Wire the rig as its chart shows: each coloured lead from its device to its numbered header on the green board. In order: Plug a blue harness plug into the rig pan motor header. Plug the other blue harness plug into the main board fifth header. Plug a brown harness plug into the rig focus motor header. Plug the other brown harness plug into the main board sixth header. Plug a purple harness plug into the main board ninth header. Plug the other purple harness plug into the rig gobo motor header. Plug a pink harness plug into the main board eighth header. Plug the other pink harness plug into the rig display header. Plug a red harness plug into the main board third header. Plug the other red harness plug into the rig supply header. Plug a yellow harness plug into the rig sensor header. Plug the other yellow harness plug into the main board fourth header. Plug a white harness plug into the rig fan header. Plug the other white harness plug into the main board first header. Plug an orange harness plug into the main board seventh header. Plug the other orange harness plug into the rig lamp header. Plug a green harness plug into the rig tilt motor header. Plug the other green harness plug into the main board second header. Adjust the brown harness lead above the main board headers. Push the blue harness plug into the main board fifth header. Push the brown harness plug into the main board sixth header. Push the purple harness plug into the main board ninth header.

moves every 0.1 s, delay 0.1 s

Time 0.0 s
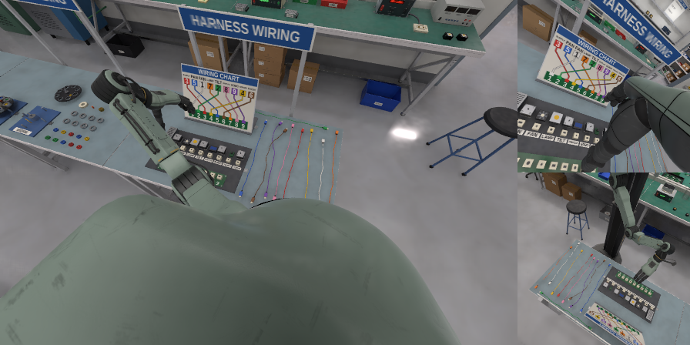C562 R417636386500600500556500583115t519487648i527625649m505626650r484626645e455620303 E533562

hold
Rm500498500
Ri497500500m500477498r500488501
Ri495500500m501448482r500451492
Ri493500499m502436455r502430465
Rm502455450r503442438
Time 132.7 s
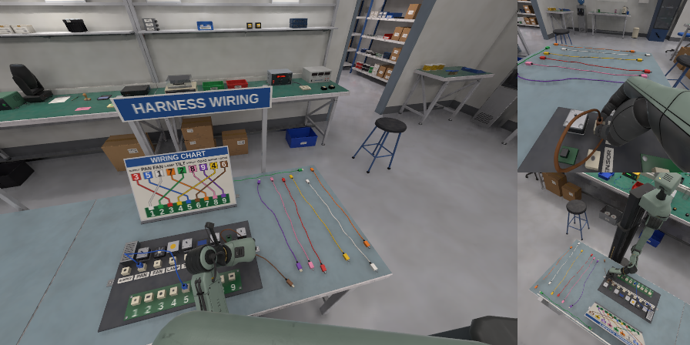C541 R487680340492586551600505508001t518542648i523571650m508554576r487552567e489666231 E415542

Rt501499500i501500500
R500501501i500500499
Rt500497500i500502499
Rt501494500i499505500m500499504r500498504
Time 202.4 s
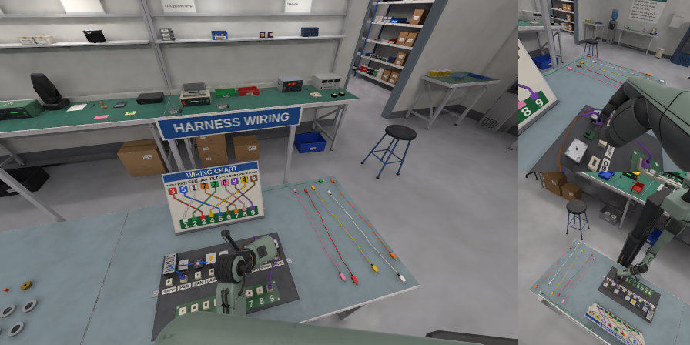C541 R503678335489589545595496530003t518539648i523568650m508554576r487552567e491666220 E415542

R489527481506515504500
R495527491503507502500
R499521498t503513496i501487495
R500511500t503508498i500492497
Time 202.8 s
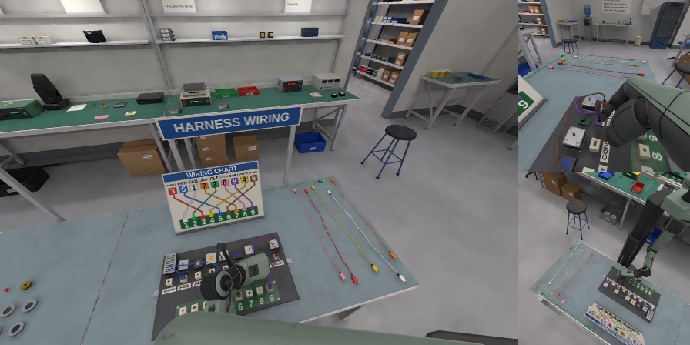C541 R500688329494584553599499512003t518539648i522568650m508554576r487552567e495665211 E415542

Rt503507498i500493498
R499500500
Rr500499501
Rm500500501
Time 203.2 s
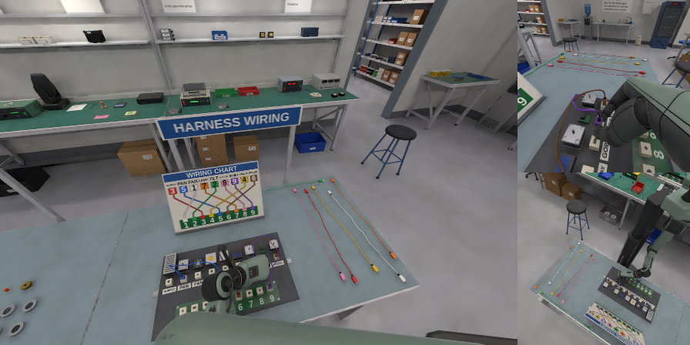C541 R500690329494585553599499513004t520539648i521569651m508554576r487552567e495665210 E415542

R498502500500499500500t501510498i502490497
R493507501501497499500i502489496
R490512501501496499500t501511497m500500499
R491513500502496498500r500501499
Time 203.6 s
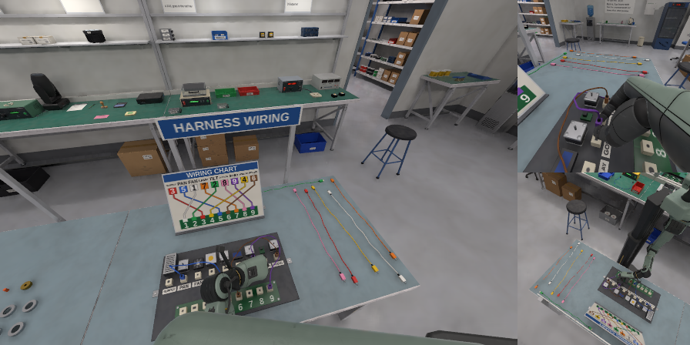C541 R498692329493584553599498516004t520539649i522569650m508554577r487551568e495664210 E415542

R494511500502497498500
R497508500
R500504500
hold
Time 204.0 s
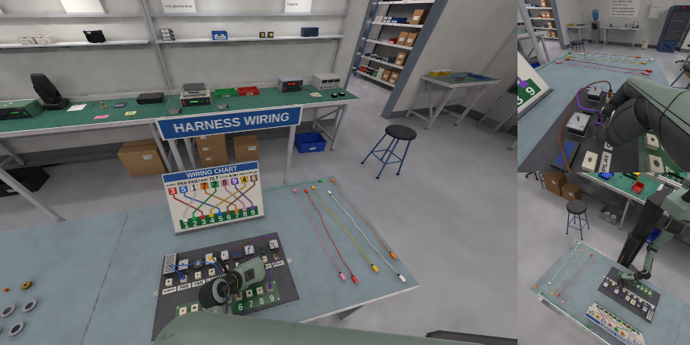C541 R495696330493583555598496519003t520539649i522569650m508554576r487552567e497664208 E415542

hold
hold
hold
Rt500511497
hold
